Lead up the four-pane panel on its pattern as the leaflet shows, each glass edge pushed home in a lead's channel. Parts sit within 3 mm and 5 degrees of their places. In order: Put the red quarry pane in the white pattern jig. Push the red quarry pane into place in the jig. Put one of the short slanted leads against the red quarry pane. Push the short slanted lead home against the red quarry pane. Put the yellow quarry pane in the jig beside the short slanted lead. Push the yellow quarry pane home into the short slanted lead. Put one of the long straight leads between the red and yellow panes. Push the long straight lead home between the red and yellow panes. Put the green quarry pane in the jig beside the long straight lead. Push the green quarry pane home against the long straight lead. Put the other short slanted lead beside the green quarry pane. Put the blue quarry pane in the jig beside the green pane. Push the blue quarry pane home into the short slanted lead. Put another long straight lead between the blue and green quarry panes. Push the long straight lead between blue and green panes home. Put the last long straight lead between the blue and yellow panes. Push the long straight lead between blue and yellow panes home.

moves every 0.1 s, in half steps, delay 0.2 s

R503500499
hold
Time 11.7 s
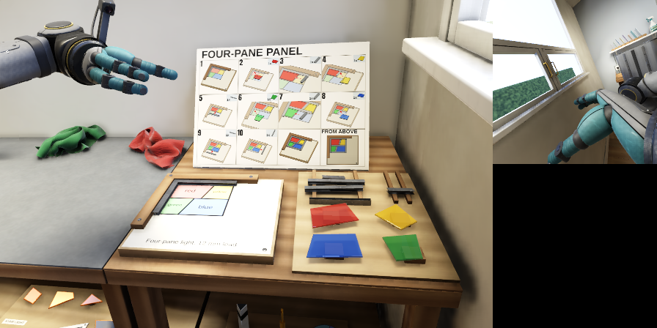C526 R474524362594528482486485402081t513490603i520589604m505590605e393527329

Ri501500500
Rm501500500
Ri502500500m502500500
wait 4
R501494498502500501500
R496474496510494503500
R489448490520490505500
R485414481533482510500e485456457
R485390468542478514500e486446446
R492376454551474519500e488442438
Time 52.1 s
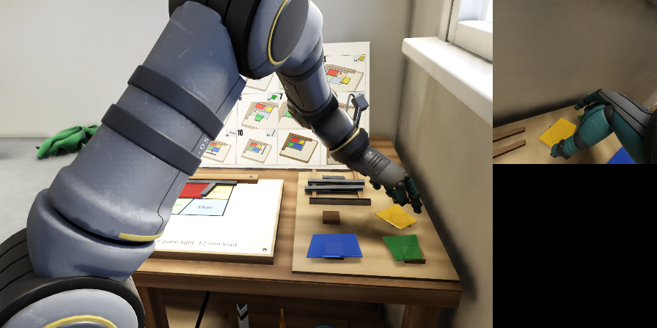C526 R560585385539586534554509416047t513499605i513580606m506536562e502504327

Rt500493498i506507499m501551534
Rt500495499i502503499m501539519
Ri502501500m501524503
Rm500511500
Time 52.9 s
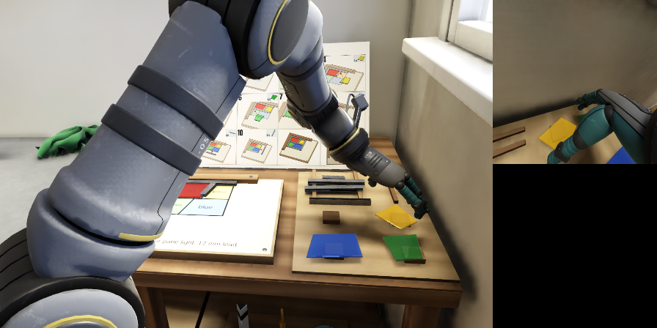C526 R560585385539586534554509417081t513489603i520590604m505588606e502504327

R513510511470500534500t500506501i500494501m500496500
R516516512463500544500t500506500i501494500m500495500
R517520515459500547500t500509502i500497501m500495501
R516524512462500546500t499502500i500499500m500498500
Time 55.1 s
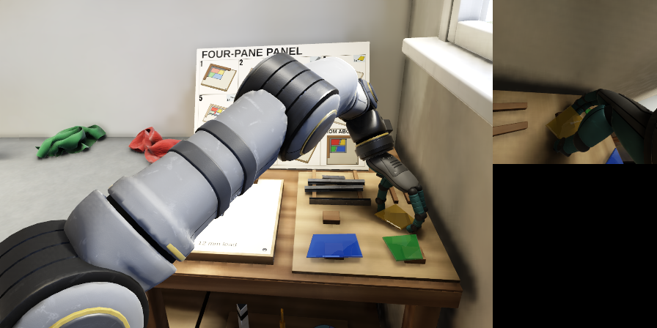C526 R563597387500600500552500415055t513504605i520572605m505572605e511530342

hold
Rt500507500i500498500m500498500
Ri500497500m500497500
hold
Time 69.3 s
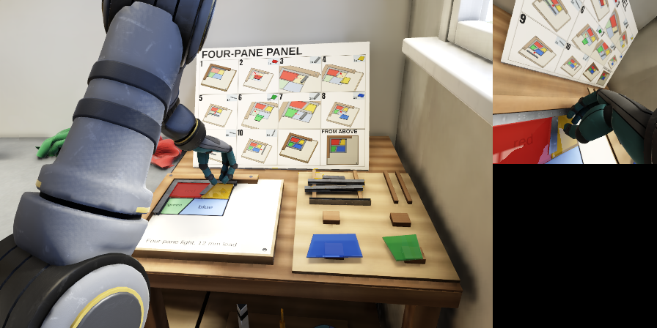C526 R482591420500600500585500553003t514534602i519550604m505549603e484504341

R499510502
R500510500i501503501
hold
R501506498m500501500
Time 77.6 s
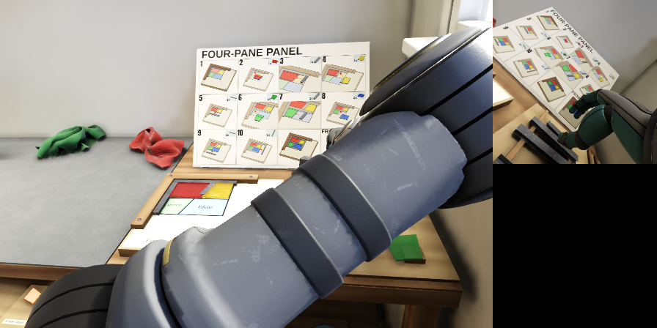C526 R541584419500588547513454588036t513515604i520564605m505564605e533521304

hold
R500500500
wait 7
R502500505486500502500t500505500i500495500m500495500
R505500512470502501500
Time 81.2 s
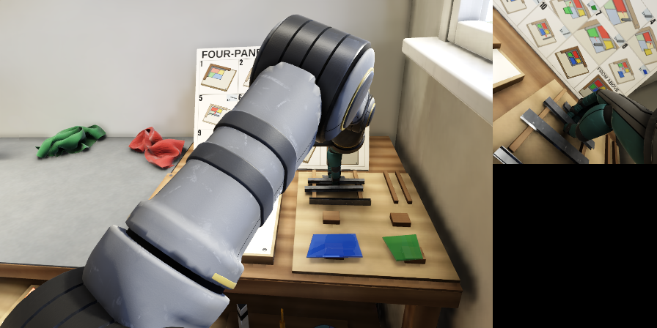C526 R543596423500600500515500599006t513530604i520549605m506549605e516520329

hold
R501494498
R498486499
R493470496502500496500
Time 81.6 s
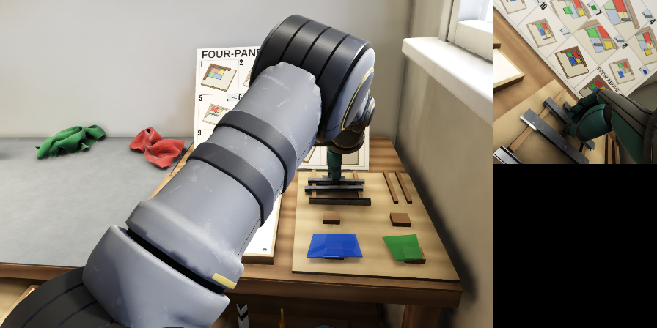C526 R543596423500600500515500599006t513530604i520549605m505549605e516520329

R482454496506500492500
R454442489520500478500
R423438480530500466500
R392442471536498462500
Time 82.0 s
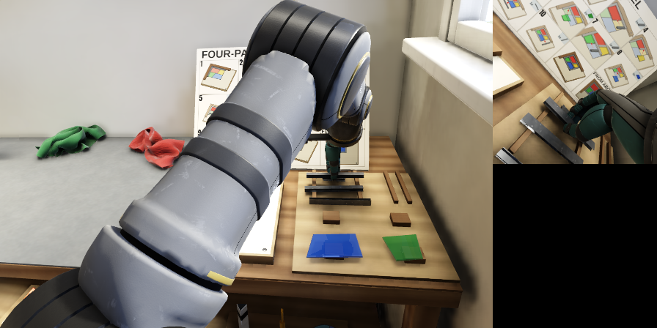C526 R542592423503600502516498599006t513530604i520549605m505549605e515517328

R373450464536498469500
R367460463526498484500
R364470464515500496500
R364482464506500505500
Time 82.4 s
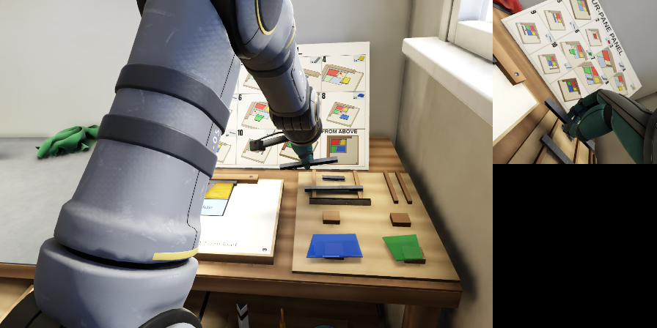C526 R525583419521595522512476596006t513530604i520549605m505549605e498501323

R361492465502498510500
R360500467498498513500
R359508469495498515500
R365518471482498518500
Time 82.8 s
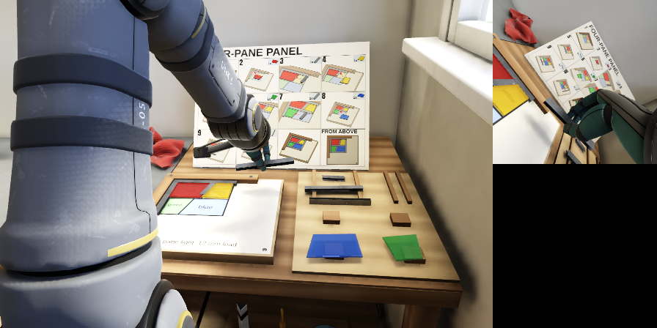C526 R503580412519595526512471595006t513530604i520549605m505549605e480494317

R375526474471498523500
R393532481463498524500
R413536486463500522500
R442538491471500514500
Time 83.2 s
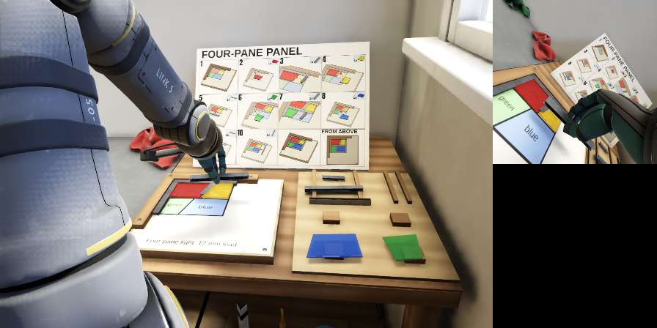C526 R481583407509598516514483597006t513530604i520549605m505549605e468493313

R465536494482500509500
R484526497491500505500
hold
hold
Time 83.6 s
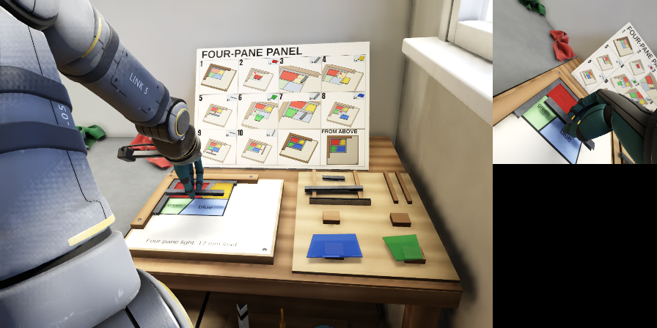C526 R471589405501600501515499599006t513530604i520549605m505549605e459496315

hold
R502500501
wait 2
R502510501500498500500
R500518500
R501524498
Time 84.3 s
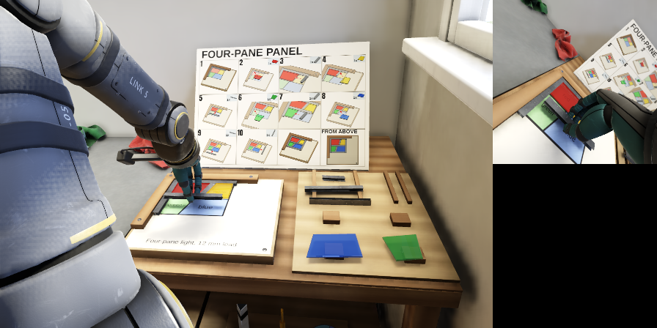C526 R470590405500600500515500599006t513530604i520549605m505549605e459497316

R501520498
hold
R502506501
hold
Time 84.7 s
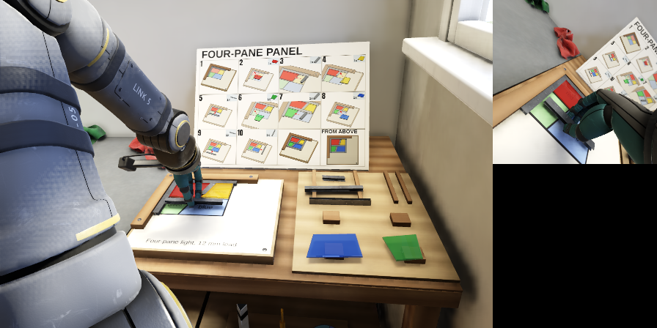C526 R470594405500600500514500599006t513530604i520549605m505549605e460497318

hold
hold
Rt500507498i500496499m500497499
Rt500502500i500499500m500499500
Rt500499500i500501500m500501500
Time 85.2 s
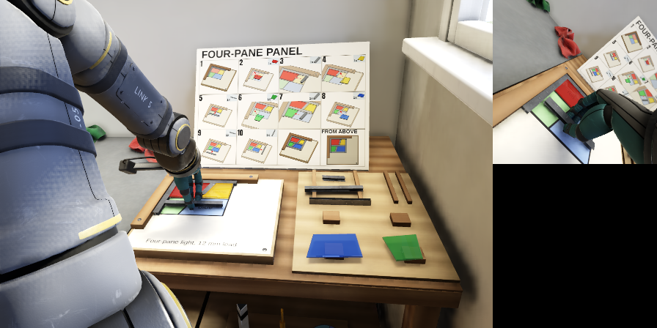C526 R470594405500600500514500599006t513530604i520549605m505549605e460498319

Rt500499500m500501500
Rt500498500i500502500m500502500
Rt500498500i500503500m500503500
Rt500497500i500504500m500503500
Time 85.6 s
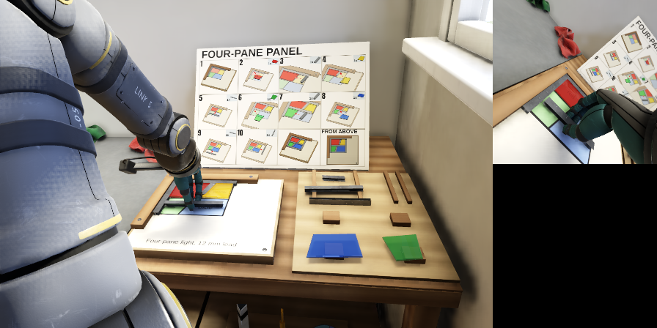C526 R470594405500600500514500599009t513528605i520550605m505550605e460498319

hold
hold
Rt500498500m500501500
hold
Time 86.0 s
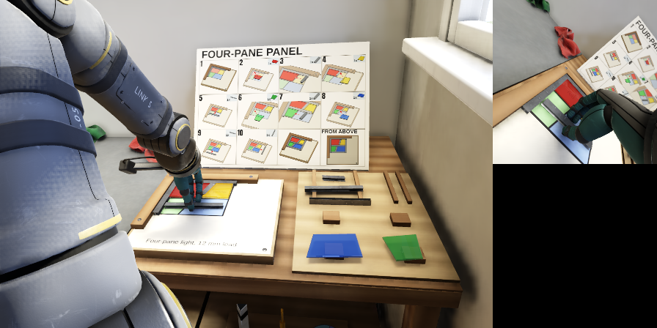C526 R470594405500600500514500599015t512526605i520554605m505553605e460498319

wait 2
R502498501
R503498499502500501500
R503498499514500498500
R504500496529500496500
R505496494544502493500
R504494491551502492500
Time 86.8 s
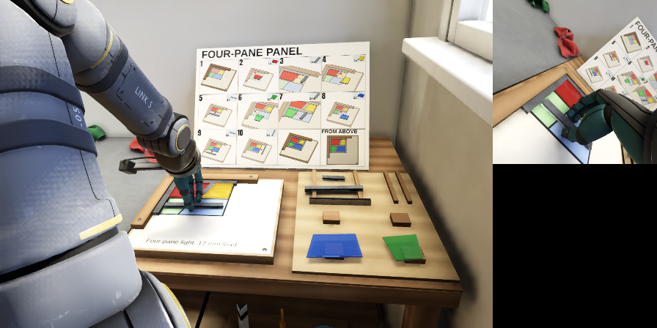C526 R470594405500600502514498599017t512524605i520554605m505554605e461497318

R502494492551500492500
R500494496546500494500
R500496504531500495500
R503498517
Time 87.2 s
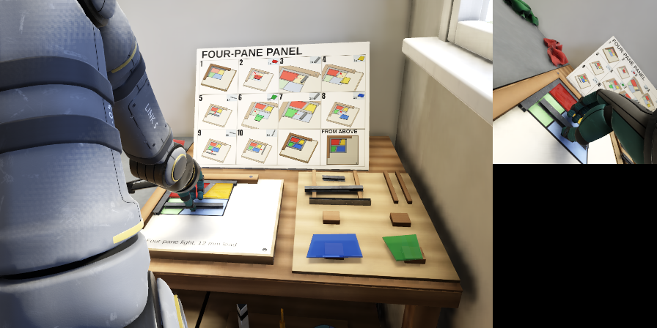C526 R471593404505596527515473595017t513524605i520554605m505554605e470495317

R505500525507500499500
R506500532
R505500531
R502500532
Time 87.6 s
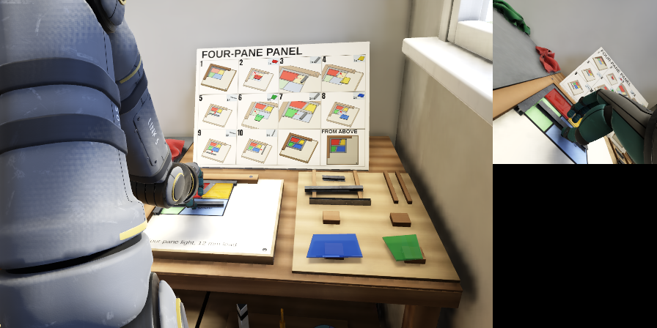C526 R471593407506592540514460590018t513524605i520554605m505554605e471496320

R499498529
R499498524
R498498517
hold
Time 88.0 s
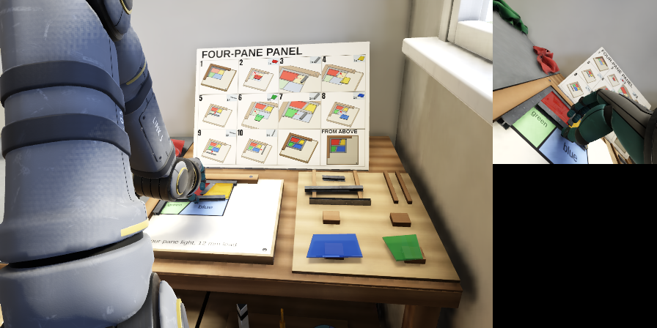C526 R472593412506591540514459590018t513524605i520554605m505554605e471498323

hold
hold
Rt501502499
Rt501503499
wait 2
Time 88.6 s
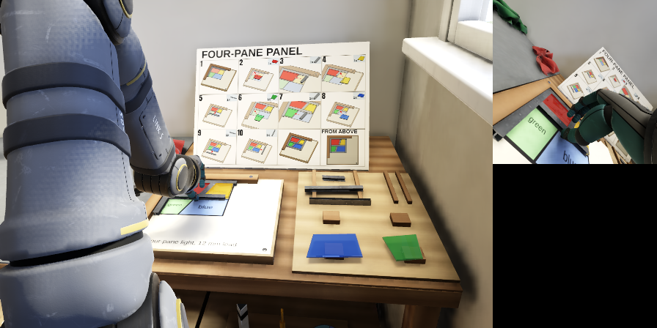C526 R471593414506591540514459590019t512522604i520554605m505554605e470498323

R500500491t501497500i500507500m500507500
R501496485t501490500i500512500m500512500
R508480479499498502500t502482499i500517500m500517500
R522462478t500478500i500518500m500518500
R551450469500496504500t500480500i500515500m500515500
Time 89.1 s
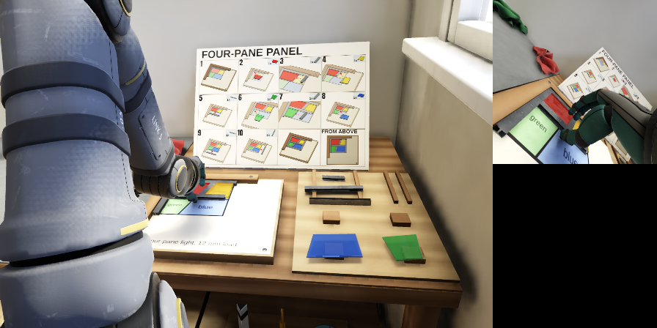C526 R471592412506591540514459590032t513518604i520562605m505562605e470498323

R578448456500496504500t499490500
R601454445499494502500t499497500
R611462439497494496500
R614472436495494491500t500501500
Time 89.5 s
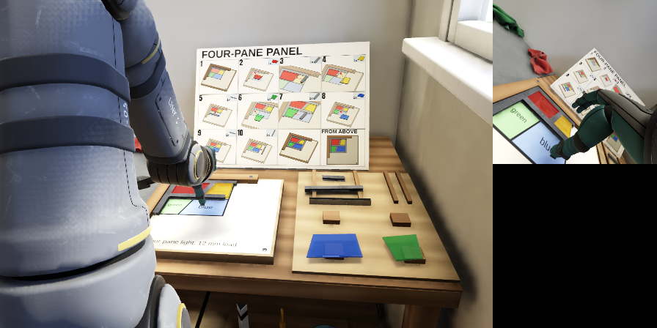C526 R479585407504591540513459590069t513497604i520579605m505579605e475493315

R615478434493494488500
R618484433492494485500
R618488433492494485500
R618490433492494485500
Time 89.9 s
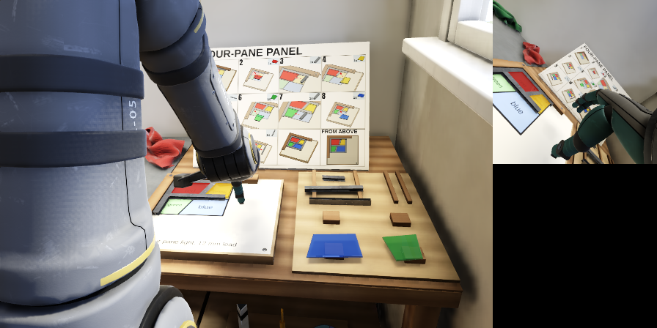C526 R498580397506592539508461592069t513499604i520580605m505580605e481489305

R618494433492494485500
R616498432492494485500
R617500435491496482500
R615504434489496481500
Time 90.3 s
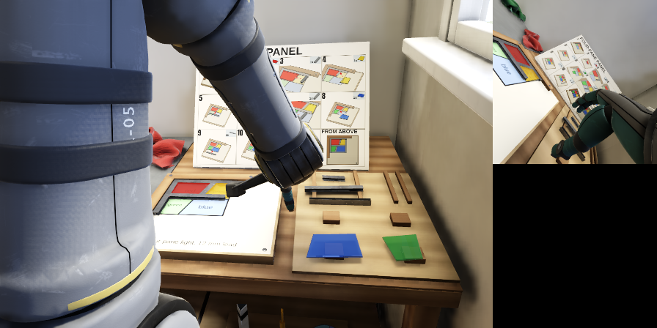C526 R518578386513593536501464593069t513499604i520580605m505580605e484488299

R614506436488496479500
R611510437487496476500
R605514440488498474500
R593518448489498477500
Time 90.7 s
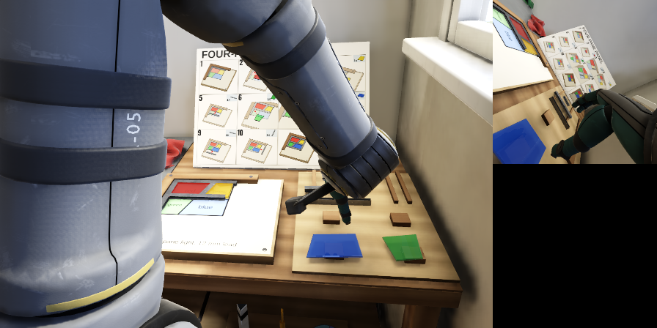C526 R537579375522592531495469595069t513499604i520580605m505580605e488488299

R578522456492498480500
R559524467495498484500
R541526476496500489500
R524520487
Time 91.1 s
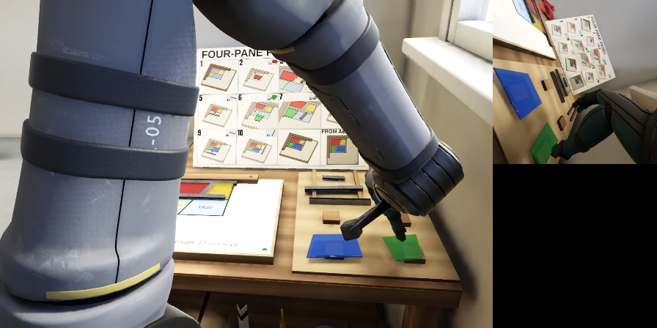C526 R553582367534590527490475596069t513499604i520580605m505580605e493490302

hold
hold
hold
hold
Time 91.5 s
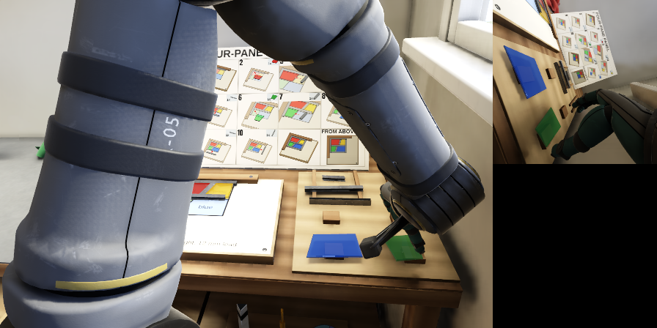C526 R557585364537589526490476597069t513499604i520580605m505580605e496492305

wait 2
R501508507487502505500
R505516512473504509500
R508530520458506513500
R514540522454508515500
R512544517467506522500
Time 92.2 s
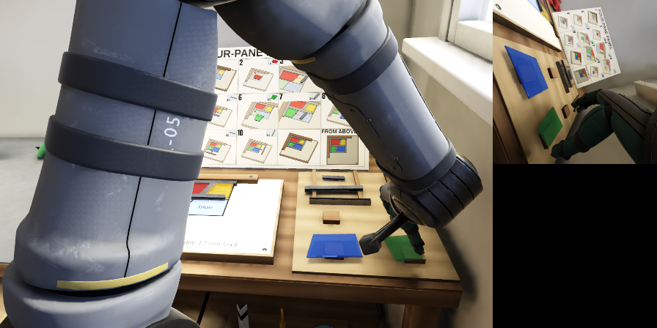C526 R557586365535591520491482598069t513499604i520580605m505580605e496492306

R512544508484504528500
R506536501497502530500
R505528498501500525500
R503516499
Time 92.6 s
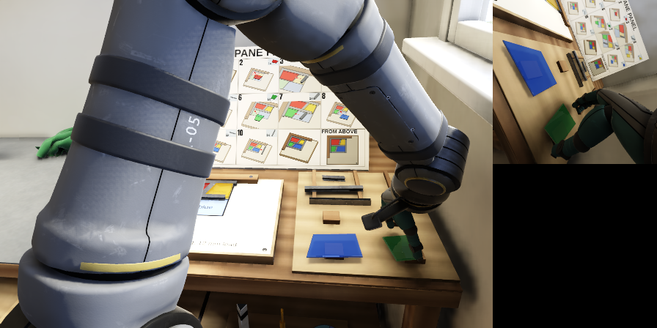C526 R558593367525597500495501600069t513499604i520580605m505580605e499496313

R502508501501500507500
hold
hold
hold
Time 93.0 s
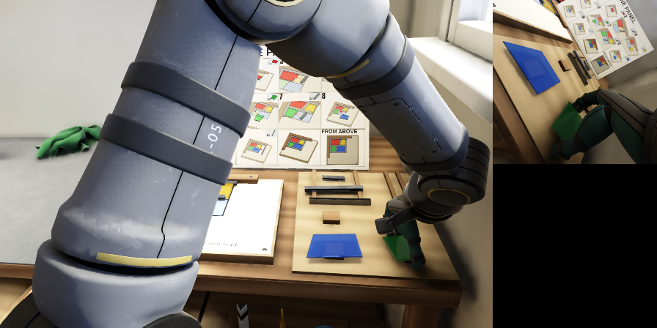C526 R559597367514599500495501600069t513499604i520580605m505580605e503499316

Rt500505500i500495500m500495500
hold
Rt500505500i500495500m500495500
Rt500505500i500495500m500495500
Rt500505500i500495500m500495500
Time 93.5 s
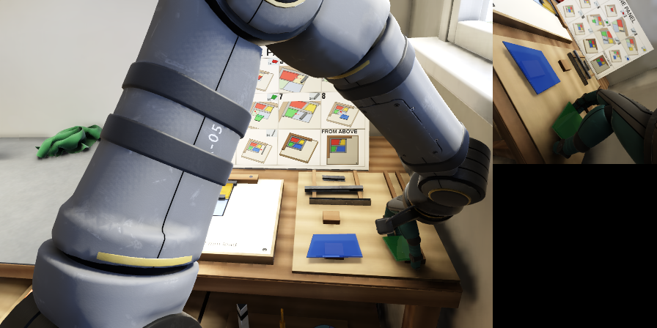C526 R559597367514599500495500600061t513503605i520576605m505576605e503499316

Rt500505500i500495500m500495500
Rt499500500i500499500m500499500
Rt500505500i500499500m500498499
Rt500506500i500498500
